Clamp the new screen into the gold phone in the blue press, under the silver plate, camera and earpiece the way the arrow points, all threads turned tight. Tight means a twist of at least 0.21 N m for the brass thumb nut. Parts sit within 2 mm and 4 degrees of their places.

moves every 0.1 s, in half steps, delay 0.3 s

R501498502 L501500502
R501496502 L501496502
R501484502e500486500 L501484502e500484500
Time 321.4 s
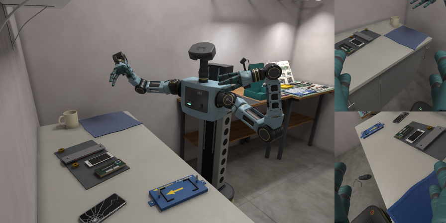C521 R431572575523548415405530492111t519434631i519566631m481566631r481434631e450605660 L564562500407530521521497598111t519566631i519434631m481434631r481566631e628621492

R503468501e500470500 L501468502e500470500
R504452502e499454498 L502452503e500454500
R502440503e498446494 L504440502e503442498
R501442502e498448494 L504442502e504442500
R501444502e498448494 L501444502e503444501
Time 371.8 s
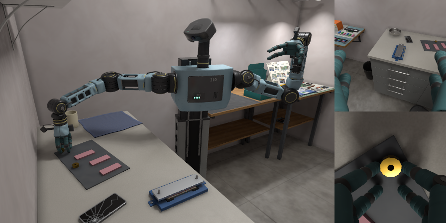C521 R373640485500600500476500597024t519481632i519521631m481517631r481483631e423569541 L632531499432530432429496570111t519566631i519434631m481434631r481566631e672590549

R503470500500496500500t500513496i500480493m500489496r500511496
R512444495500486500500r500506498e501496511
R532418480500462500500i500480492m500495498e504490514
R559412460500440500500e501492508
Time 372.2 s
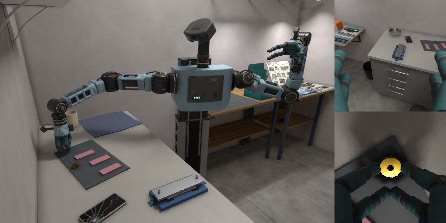C521 R373639485500600500475500597022t519482630i519520631m481506626r481494626e423568541 L632531499432530432429497570111t519566631i519434631m481434631r481566631e672590549

R586434439500422500500e500494500
R608464423500414500500
R620486415501410498500
R624496413501410498500
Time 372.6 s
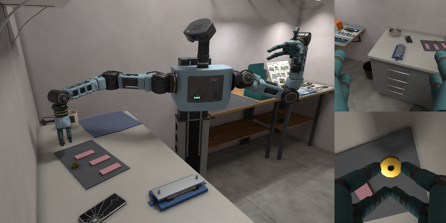C521 R384625477499600500442500581021t519482630i519520631m481506626r481494627e424567543 L632531499433530432429497570111t519566631i519434631m481434631r481566631e672590549

R624500413501410498500
R624500413500410497500
R625500414500410497500
R624500413498410499500
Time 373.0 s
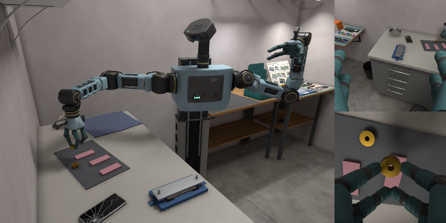C521 R402624464499600500411499545021t519482630i519520631m481506626r481494627e423566538 L632531499433530432429496570111t519566631i519434631m481434631r481566631e672590549

R624500413498410499500
R624500413498410499500
R622498414500410497500
R622498414500412500500
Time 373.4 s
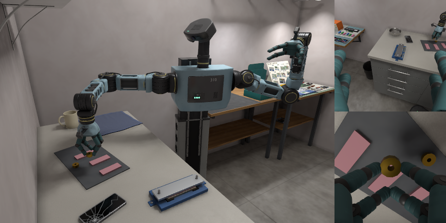C521 R427624446499600500401499485021t519482630i519520631m481506626r481494627e422567525 L632531499433530432429496570111t519566631i519434631m481434631r481566631e672590549

R621498416500412500500
R621498416498412499500e541508394
R621500416498412499500e551504394
R621498416498412499500e561500395
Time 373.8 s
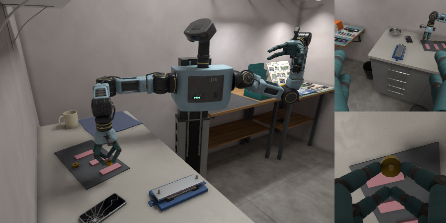C521 R448624431499600501424500435021t519482630i519520631m481506626r481494627e426569506 L632531499433530432429496570111t519566631i519434631m481434631r481566631e672590549

R621498416498412499500
R621498416498412499500
R617500418498414499500
R604506427498424499500
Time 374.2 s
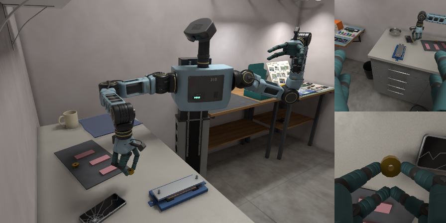C521 R470624415500600501469500405021t519482630i519520631m481506626r481494627e437570487 L632531499433530432429496570111t519566631i519434631m481434631r481566631e672590549

R573520449498446499500
R543528470497468500500
R517524488497486500500
hold
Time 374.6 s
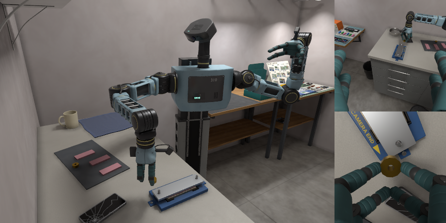C521 R487626403500600501511501401021t519482630i519520631m481506626r481494627e452571473 L633531499433530432429496570111t519566631i519434631m481434631r481566631e672590549

hold
hold
Rt500511497i500479492
hold
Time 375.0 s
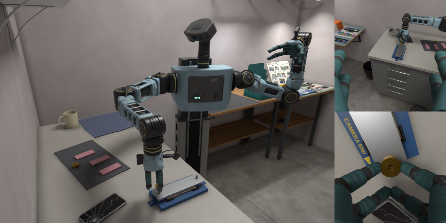C521 R488629402500600500515500401021t519482630i519520631m481506626r481494627e455572471 L632531499432530432429496570111t519566631i519434631m481434631r481566631e672590549

R497498503
R495498503
hold
hold
